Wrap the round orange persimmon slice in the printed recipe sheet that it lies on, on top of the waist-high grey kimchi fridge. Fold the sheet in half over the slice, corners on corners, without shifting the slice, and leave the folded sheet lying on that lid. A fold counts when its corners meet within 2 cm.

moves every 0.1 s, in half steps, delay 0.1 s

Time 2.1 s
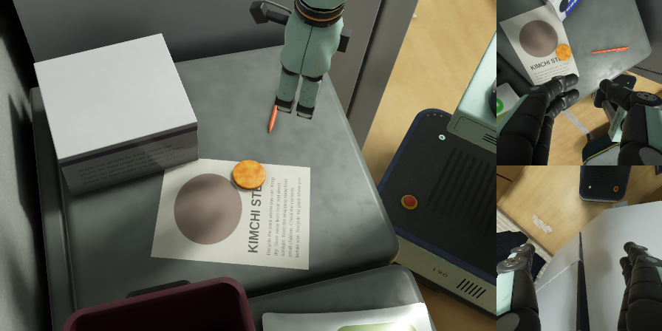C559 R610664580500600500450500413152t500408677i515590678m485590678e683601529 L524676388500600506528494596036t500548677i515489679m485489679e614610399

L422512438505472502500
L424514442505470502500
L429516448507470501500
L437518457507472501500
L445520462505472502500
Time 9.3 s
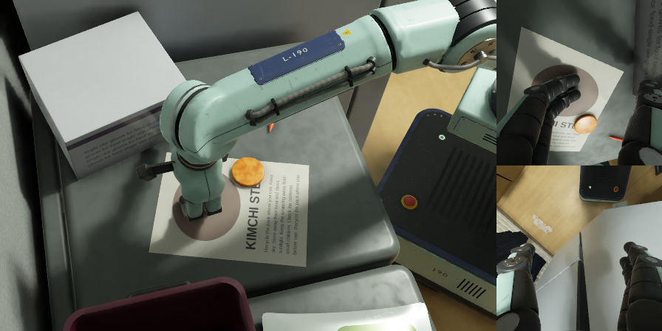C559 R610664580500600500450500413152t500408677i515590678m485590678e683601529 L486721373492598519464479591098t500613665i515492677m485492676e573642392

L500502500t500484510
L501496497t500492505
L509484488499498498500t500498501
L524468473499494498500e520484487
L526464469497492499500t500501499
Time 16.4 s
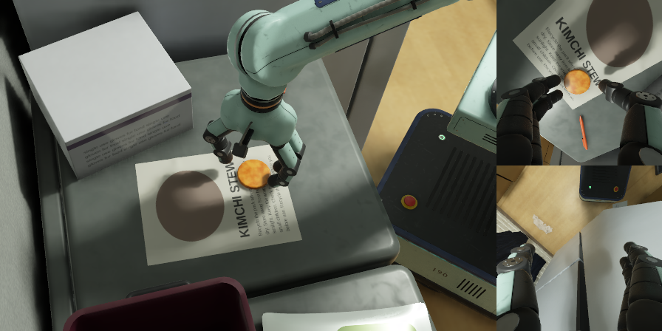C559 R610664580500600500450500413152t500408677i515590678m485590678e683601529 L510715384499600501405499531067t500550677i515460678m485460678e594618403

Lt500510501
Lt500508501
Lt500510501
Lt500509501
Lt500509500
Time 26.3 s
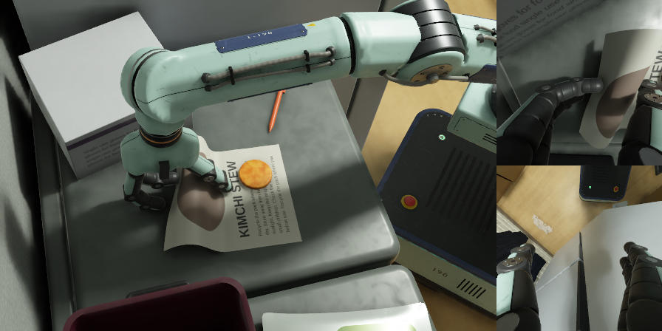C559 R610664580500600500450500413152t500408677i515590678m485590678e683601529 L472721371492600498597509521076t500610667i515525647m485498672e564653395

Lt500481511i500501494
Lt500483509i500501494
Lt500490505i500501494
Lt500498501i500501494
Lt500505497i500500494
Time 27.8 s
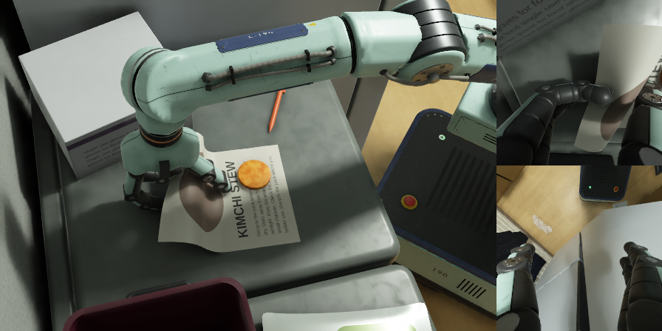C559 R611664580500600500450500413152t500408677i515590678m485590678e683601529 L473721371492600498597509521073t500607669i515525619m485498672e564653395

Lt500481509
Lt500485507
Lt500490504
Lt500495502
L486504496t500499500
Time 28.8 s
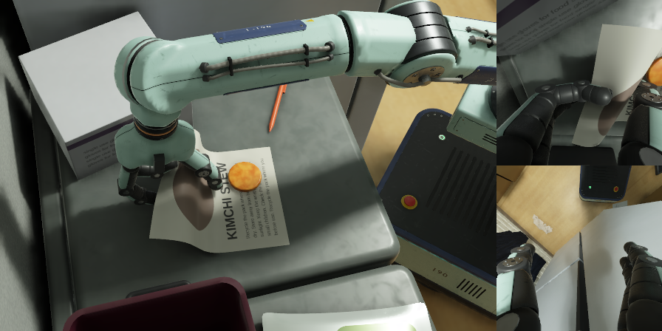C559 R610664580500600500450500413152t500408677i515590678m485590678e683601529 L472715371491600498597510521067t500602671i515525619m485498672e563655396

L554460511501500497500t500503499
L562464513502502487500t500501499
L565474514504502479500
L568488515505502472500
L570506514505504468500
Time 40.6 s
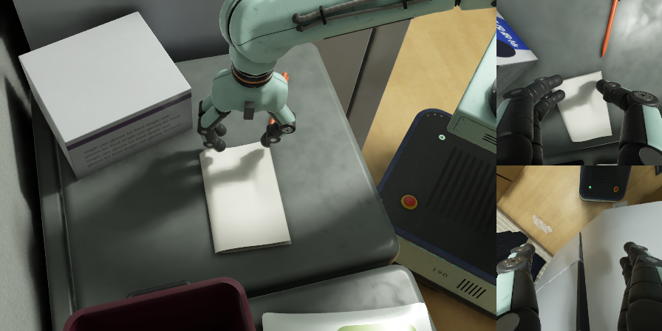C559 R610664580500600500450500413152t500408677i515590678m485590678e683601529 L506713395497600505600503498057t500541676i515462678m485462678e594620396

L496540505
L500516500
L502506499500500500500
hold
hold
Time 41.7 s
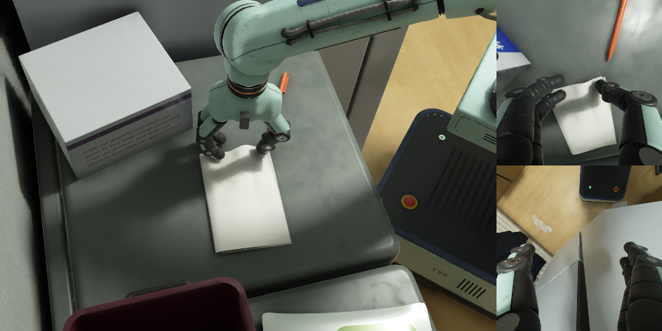C559 R611664580500600500450500413152t500408677i515590678m485590678e683601529 L506720396499600505600502498051t500538676i515466678m485465678e591623396

Lt500496500
Li500502500m500502500
Lt500486497i500511498m500510498
Lt500477493i500518495m500518495
Li500516496m500517496
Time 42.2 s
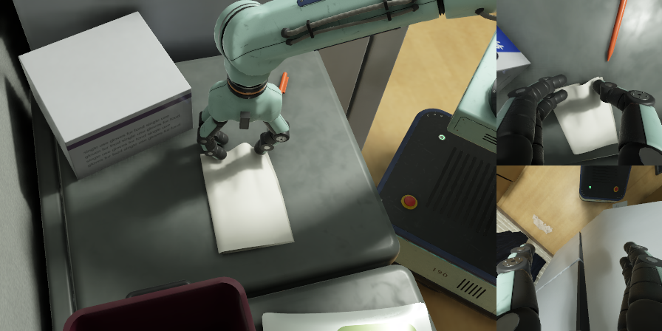C559 R610664580500600500450500413152t500408677i515590678m485590678e683601529 L506721396498600505600502498033t500529675i515474677m485471677e591623396

Lt500491498i500508498m500510498
L500500500t500501502i500501501m500502501
Lt500505504i500498503m500499503
Lt500505503m500498502
Lt500504503i500498502m500498502
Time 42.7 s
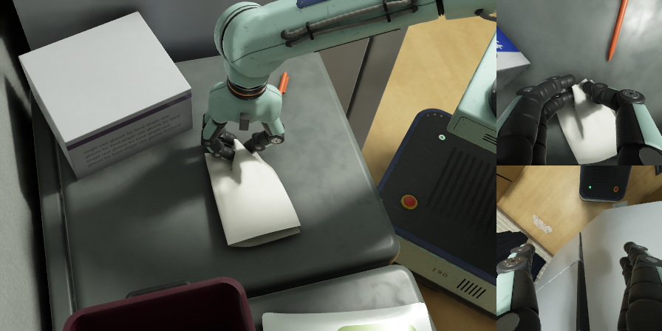C559 R610664580500600500450500413152t500408677i515590678m485590678e683601529 L505721396498600505600502498011t500517673i515484675m485483675e591623396

hold
Lt500503502
hold
hold
hold
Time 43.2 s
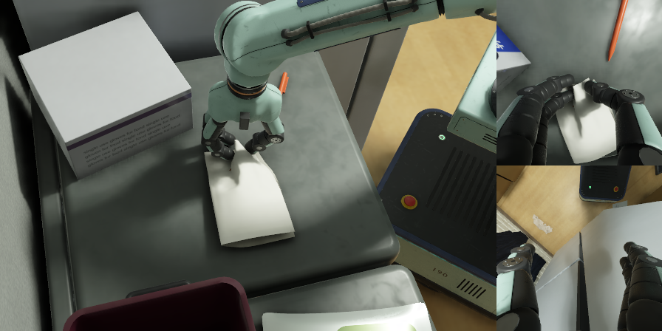C559 R610664580500600500450500413152t500408677i515590678m485590678e683601529 L505721396498600505600502498015t500520675i515482677m485482677e591623396

Lm500498501
hold
Lt500503501i500499501
hold
hold
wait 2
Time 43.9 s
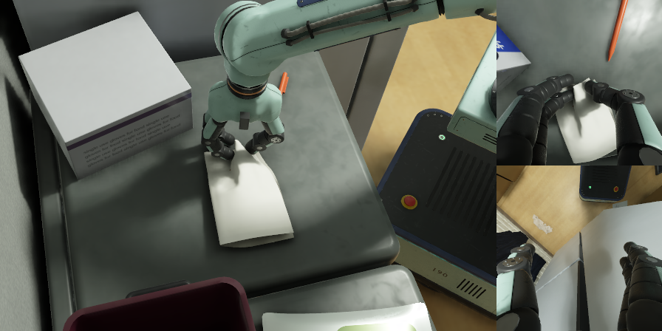C559 R610664580500600500450500413152t500408677i515590678m485590678e683601529 L505721396498600505600502498016t500520675i515481678m485482677e591623396

hold
hold
hold
hold
L500506500
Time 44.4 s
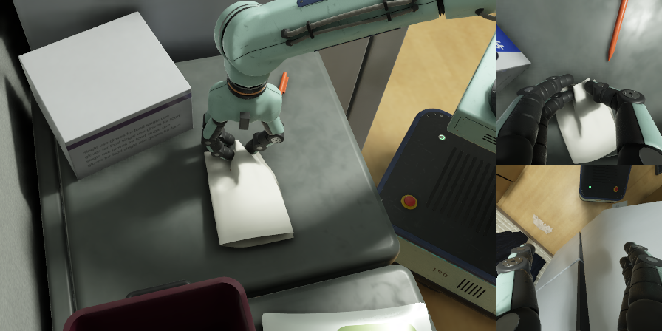C559 R610664580500600500450500413152t500408677i515590678m485590678e683601529 L505721396498600505600502498017t500520675i515481678m485481677e591623396

Lt500506501i500496500m500494501
Lt500514502i500487501m500486502
Lt500518502i500482500m500481501
Lt500517502i500485500m500482501
L502508499t500515501m500485500
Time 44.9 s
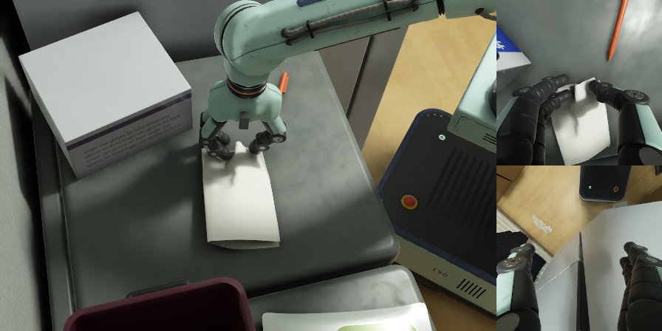C559 R610664580500600500450500413152t500408677i515590678m485590678e683601529 L505721396498600505600502498036t500529676i515470679m485472678e591623396

Lt500513501m500489500
L502508499t500512501
hold
Lt500508501m500498501
Lt500501500i500503499m500500501
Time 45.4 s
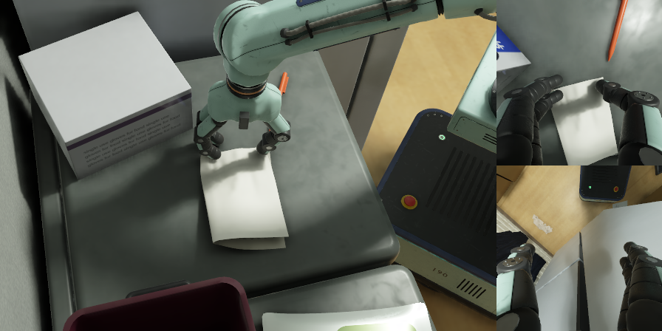C559 R610664580500600500450500413152t500408677i515590678m485590678e683601529 L505721396499600505600502498058t500541676i515462678m485458677e590623396

Lt500495500i500505499m500503500
Lt500491499i500507498m500506499
Lt500491499i500506499
Lm500505500
Lt500497500
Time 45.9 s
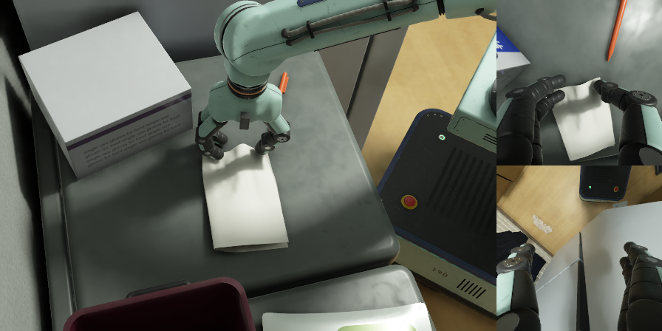C559 R610664580500600500450500413152t500408677i515590678m485590678e683601529 L506721396499600505600502498047t500535675i515468677m485462677e591623396

Lt500499501i500501501
Lt500500501i500500501m500502501
Lt500501501
hold
hold
L500498500
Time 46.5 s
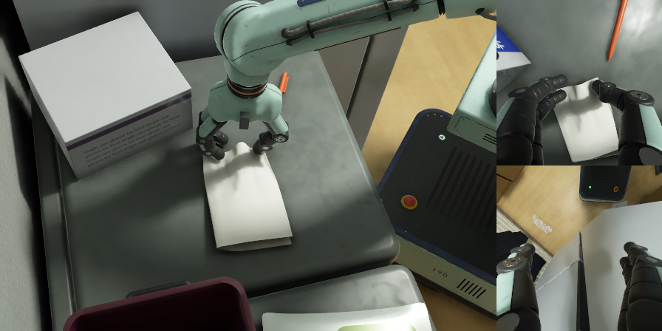C559 R610664580500600500450500413152t500408677i515590678m485590678e683601529 L505721396498600505600502498044t500533676i515470678m485464678e591623396

L500486500
L500466500
L500452500
L500466500t500504500i500494500m500498500
L500488500t500506500i500491500m500496500
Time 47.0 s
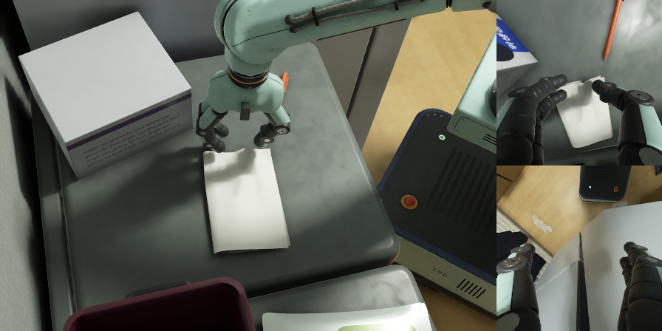C559 R610664580500600500450500413152t500408677i515590678m485590678e683601529 L505713396498600505600502498044t500534676i515469678m485465678e592621397

Lm500496500
hold
L503496498t500502500m500498500
L519472485t500505500i500496500m500495500
L539448467500498500500t500508500i500493500m500492500
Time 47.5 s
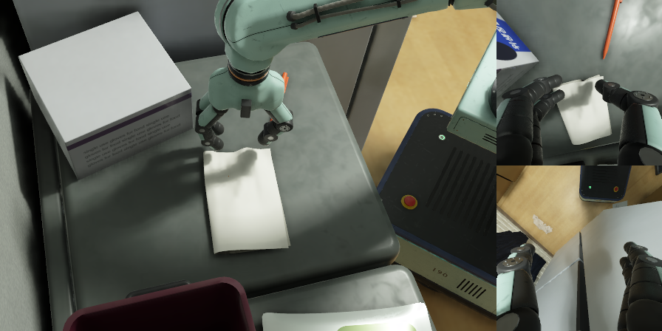C559 R610664580500600500450500413152t500408677i515590678m485590678e683601529 L506712396498600505600502498057t500540676i515461678m485461678e593621397

L553444452500494500500t500510500i500490500m500490500
L561458445497490499500t500511500i500489500m500489500
L564470443496490497500t500511500i500488500m500489500
L567472444496490497500t500511500i500488500m500489500
L568476441498490497500t500511500i500489500m500489500
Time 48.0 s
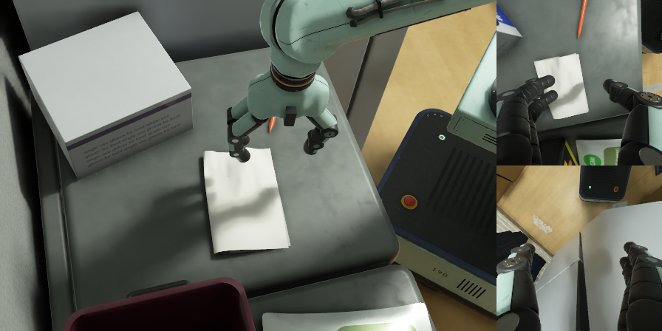C559 R610664580500600500450500413152t500408677i515590678m485590678e683601529 L523700381498600503600502506091t500558676i515444678m485444678e610612396

L570482440498490497500t500511500i500489500m500489500
L570488440496490497500t500511500i500489500m500488500
L567492444496490497500t500512500i500489500m500488500
L556494453t500510500i500489500m500489500
L540498466498496497500t500510501i500489500m500489500
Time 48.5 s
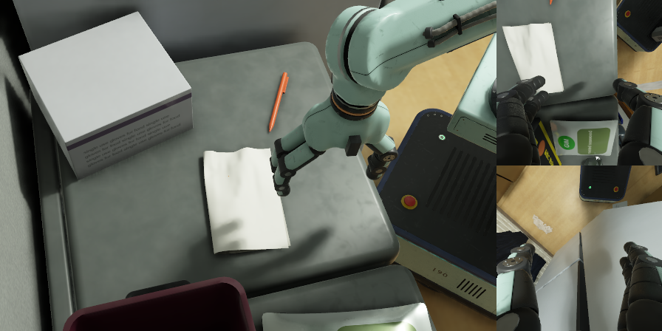C559 R610664580500600500450500413152t500408677i515590678m485590678e683601529 L540697367499600501599501514124t500574676i515428678m485427678e621608396

L525500479t500510501i500489500m500489500
L512500489499498498500t500512500i500489500m500489500
Lt500510500i500491500m500491500
hold
Lm500499500
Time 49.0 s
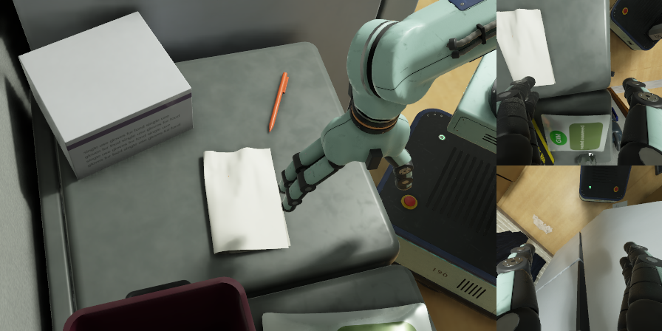C559 R610664580500600500450500413152t500408677i515590678m485590678e683601529 L545697363500600500599500515152t500592677i515410678m485410678e624607396

hold
hold
hold
hold
hold
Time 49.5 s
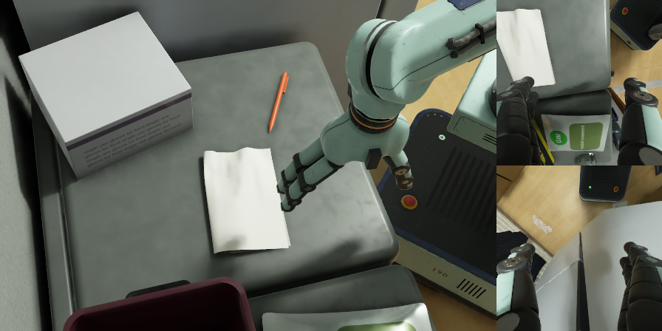C559 R610664580500600500450500413152t500408677i515590678m485590678e683601529 L544697363500600500599500515152t500593677i515409678m485410678e624607396

hold
hold
hold
hold
hold
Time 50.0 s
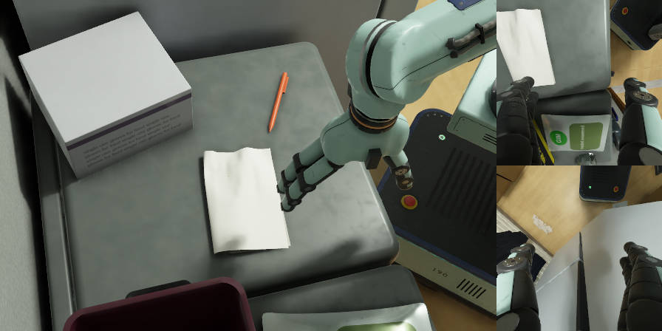C559 R610664580500600500450500413152t500408677i515590678m485590678e683601529 L544697363500600500599500515152t500593677i515409678m485410678e624607396

done
